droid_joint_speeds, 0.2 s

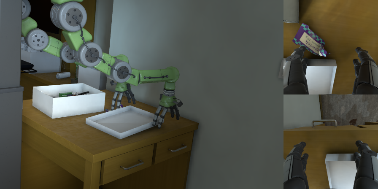R joints 14 32 21 39 154 102 -44, 652 -318 43, 14 6 -99, -99 4 -14, 126, tips 19 -74 147, 18 74 146, -18 74 147, -18 -74 147. L joints -20 34 23 31 29 -95 -126, 644 -11 44, 14 -5 -99, 99 9 14, 126, tips 19 74 146, 18 -74 147, -18 -74 147, -18 74 147. Torso joints 703. Base. Camera -733 -1308 603, 74 63 -25, 66 -74 11

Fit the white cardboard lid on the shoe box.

[0.09, 0.09, 0.31, 0.00, -0.07, 0.62, -0.33, 0.00, 0.000, 0.000, 0.000, 0.000, 0.000, 0.000, 0.000, 0.000, 0.000, 0.000, 0.000, 0.000, 0.12, -0.12, 0.48, 0.11, 0.45, -0.52, 0.11, 0.00, 0.000, 0.000, 0.000, 0.000, 0.000, 0.000, 0.000, 0.001, -0.005, 0.000, 0.000, 0.000, 0.000, 0.000, 0.000, 0.00]
